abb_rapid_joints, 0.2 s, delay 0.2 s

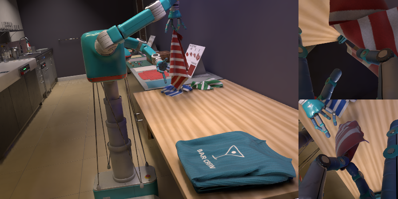R joints 113 24 -70 58 -71 105 -52, 476 -9 1265, -1 1 -100, 41 -91 -1, 0, tips 0 -8 120, 83 0 119, 0 4 118, -75 0 122. L joints 55 55 -81 115 -35 3 9, 397 32 994, 20 -93 -30, 98 21 -1, 39, tips 0 26 122, 92 0 112, 0 -26 123, -92 0 112. Torso joints 520. Base. Camera 134 -1802 1357, 6 96 -29, 99 -10 -11
T_ROB_R: MoveAbsJ [113.4,23.7,-69.9,58.5,-70.6,105.1,-51.8], vmax, fine, tool0;
T_ROB_R: g_MoveTo 0.0;
T_ROB_R: Set_thumb [0.0,-7.6,120.2];
T_ROB_R: Set_index [82.8,0.0,119.0];
T_ROB_R: Set_middle [0.0,4.4,118.0];
T_ROB_R: Set_ring [-74.9,0.0,121.9];
T_ROB_L: MoveAbsJ [55.4,55.4,-81.2,115.4,-35.3,3.3,9.0], vmax, fine, tool0;
T_ROB_L: g_MoveTo 38.7;
T_ROB_L: Set_thumb [0.0,26.4,122.4];
T_ROB_L: Set_index [92.3,0.0,112.0];
T_ROB_L: Set_middle [0.0,-25.7,122.6];
T_ROB_L: Set_ring [-92.4,0.0,111.8];
Set_torso [520.5];
Set_base [0.0,0.0,0.0];

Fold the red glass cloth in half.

T_ROB_R: Set_thumb [0.0,14.3,103.0];
T_ROB_R: Set_index [84.3,0.0,117.3];
T_ROB_R: Set_middle [0.0,-23.2,93.0];
T_ROB_L: MoveAbsJ [57.5,53.9,-83.0,115.1,-34.9,1.4,9.6], vmax, fine, tool0;
T_ROB_L: g_MoveTo 41.7;
T_ROB_L: Set_thumb [0.0,27.3,123.4];
T_ROB_L: Set_index [96.1,0.0,108.3];
T_ROB_L: Set_middle [0.0,-27.1,123.1];
T_ROB_L: Set_ring [-95.5,0.0,108.9];
Set_base [-0.1,0.0,0.0];
